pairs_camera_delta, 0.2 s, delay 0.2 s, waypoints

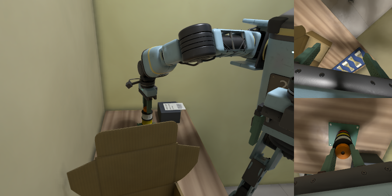R 1 52 925, -1 89 45, -39 -42 82, 35. L 270 111 371, 0 89 45, 59 36 -72, 110. Camera 602, 1 -89 -45

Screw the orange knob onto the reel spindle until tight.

R: position x=-1 y=-1 z=+1 rotation rx=+0.5 ry=+7.3 rz=+3.7 grip=-34 | L: position x=+0 y=+0 z=+0 rotation rx=+0.0 ry=-0.7 rz=-0.4
